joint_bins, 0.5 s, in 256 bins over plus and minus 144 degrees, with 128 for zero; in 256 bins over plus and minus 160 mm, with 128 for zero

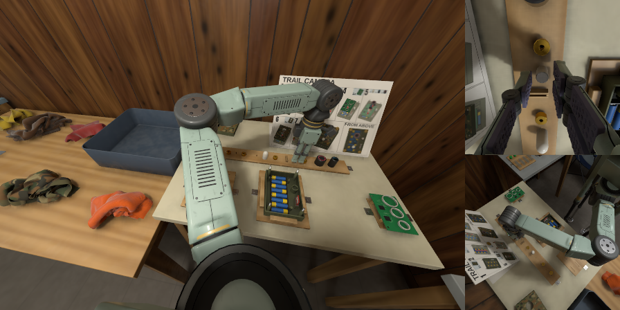R joints -30 107 87 99 73 90 22, 702 -182 48, 0 0 -100, -100 2 0, 26. Torso joints 618. Base. Camera 236 12 489, 69 10 -71, 15 -99 0

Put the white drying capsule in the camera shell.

128 128 128 128 128 128 128 19 128 128 128 128
